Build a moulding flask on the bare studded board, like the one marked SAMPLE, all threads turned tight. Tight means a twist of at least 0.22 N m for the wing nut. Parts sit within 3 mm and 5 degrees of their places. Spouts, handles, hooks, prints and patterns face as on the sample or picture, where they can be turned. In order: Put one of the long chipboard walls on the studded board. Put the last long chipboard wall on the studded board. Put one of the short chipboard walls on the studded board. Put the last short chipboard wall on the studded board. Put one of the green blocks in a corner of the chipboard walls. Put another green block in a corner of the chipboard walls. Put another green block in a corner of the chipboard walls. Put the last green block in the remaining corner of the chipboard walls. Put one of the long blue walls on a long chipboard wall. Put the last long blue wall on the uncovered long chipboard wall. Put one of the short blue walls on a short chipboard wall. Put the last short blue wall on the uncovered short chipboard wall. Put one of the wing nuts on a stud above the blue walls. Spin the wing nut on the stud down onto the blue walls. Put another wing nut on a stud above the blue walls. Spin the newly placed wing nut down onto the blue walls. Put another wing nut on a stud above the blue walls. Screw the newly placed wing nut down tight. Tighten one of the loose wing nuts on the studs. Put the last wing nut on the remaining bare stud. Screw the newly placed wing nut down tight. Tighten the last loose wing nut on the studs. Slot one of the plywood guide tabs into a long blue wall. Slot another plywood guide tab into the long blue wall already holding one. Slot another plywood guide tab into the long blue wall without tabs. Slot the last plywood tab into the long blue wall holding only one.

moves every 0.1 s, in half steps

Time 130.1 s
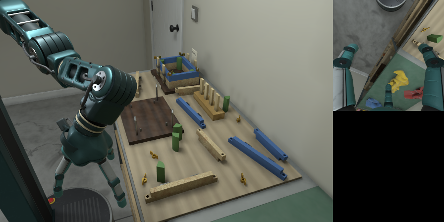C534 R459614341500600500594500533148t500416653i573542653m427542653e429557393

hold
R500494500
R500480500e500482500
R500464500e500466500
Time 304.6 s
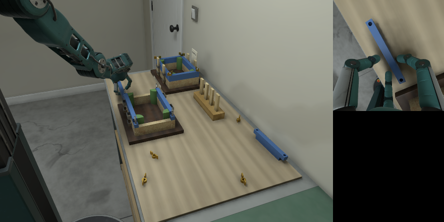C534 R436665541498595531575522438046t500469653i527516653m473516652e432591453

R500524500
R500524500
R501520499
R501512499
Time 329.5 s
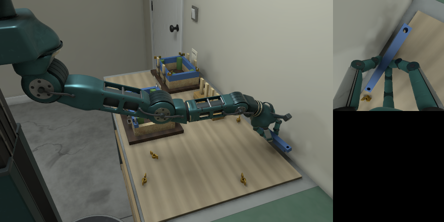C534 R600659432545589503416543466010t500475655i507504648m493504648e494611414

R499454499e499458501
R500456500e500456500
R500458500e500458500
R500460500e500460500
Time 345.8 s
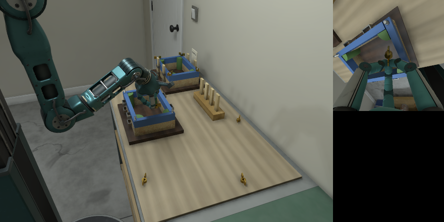C534 R482641463503596526437522426000t500492652i507504652m497502650e416610402

R499482592496466496500i467479468m526485475
R501484591494466497500i467479469
R501486588493466499500i467479469
R499488586494466500500i467479469m526485476
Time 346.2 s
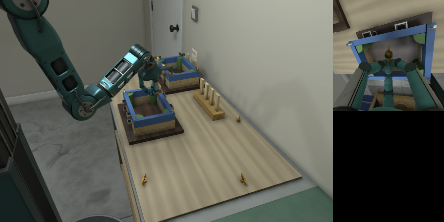C534 R482637485498598521462518409000t500492652i507504652m497502650e429608414

R499490584493468502500t501527481i467479469
R500490582492468500500t501528481i467478469
R500494579492466503500t501528480i467478468
R500498576490466505500t501528480i467478468
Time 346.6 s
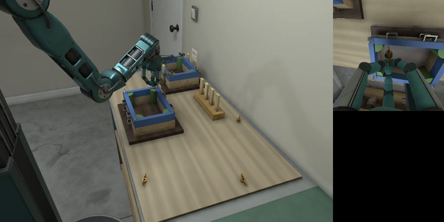C534 R482636503492599512486511402000t500492652i507504652m497502650e441601430

R500502571490468505500t501528480i467478468
R501506564490470505500t501528480i467478468
R502510548490472505500t501528480i467478468
R499514534493474505500t501528480i467478468
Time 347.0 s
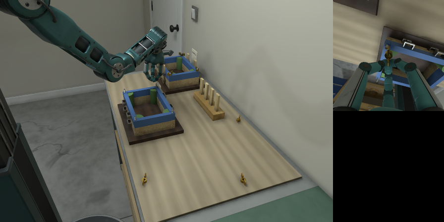C534 R482637516487599502509503400000t500492652i507504652m497502650e449590445

R498520517496482504500t501528480i467478468
R500522506497492503500t501528480i467478468
Rt501526483i470479472m523486480
R500504497t501520487i476482479m516490487
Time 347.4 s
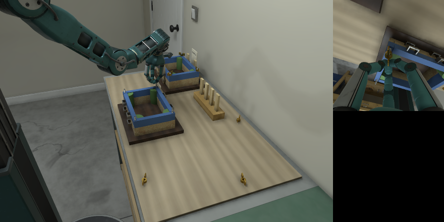C534 R482641517485599499515501401000t500492652i507504652m497502650e452586449

R500500497501500499500t501520487i476482479
Rt501521487i476482479
R500500500t501521487i476482479
Rt501521487i476482479
R500504500501502496500t501521487i476482479
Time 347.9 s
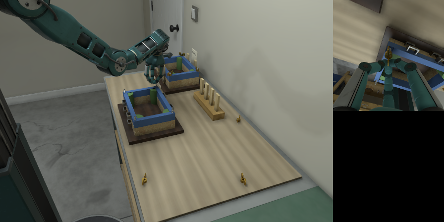C534 R482641517485599499515501401000t500492652i507504652m497502650e452586448

R499506501501504490500t501521487i476481479
R497508500t501521487i476481479
R499506499t501521487i476481479
R499508499t501521487i476481479
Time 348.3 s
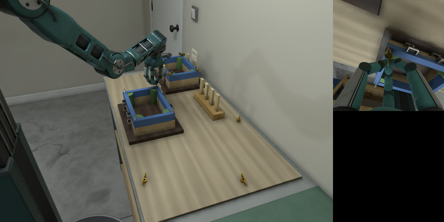C534 R481642517490599500513501401000t500492652i507504652m497502650e450588447

R500510500t501521487i475481479m516490488
R501512501t501521487i475481479
R500510500t501521487i475481479
R500506500t501521487i475481479
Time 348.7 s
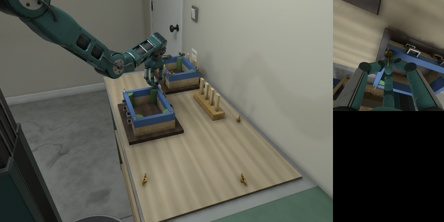C534 R481645517490599500513501401000t500492652i507504652m497502651e450588447

Rt501521486i475481478
Rt501521486i475481478
Rt501521487i475481479
Rt501521487i475481479
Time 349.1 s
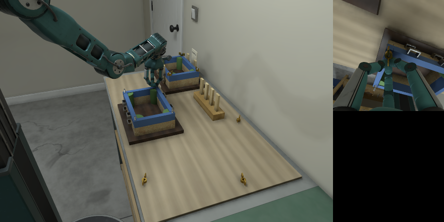C534 R481645517489599500513501401000t500492652i507504652m497502651e450588447

R500502500497498500500t501521487i475481479
R500504500493496502500t501516490i480485484m512493491
Rt500506497i493494496m504497497
R501500501t500499500i501500500m499500500
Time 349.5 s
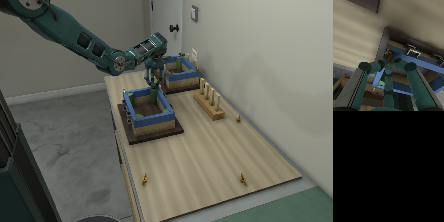C534 R481646517489599497515498401000t500491652i507504652m496502651e451586449

Rt500499500
Rt500499500i501501500m499501500
Rt500498499i501501499m498501499
Rt500495499i505503499m493504500
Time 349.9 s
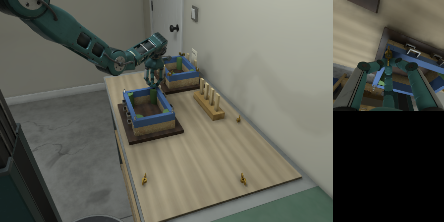C534 R481646517489599497515498401002t500489652i509505653m495503651e451586449

Rt500491500i508504499m491505501
Rt500494501m492505502
Ri503502501
hold
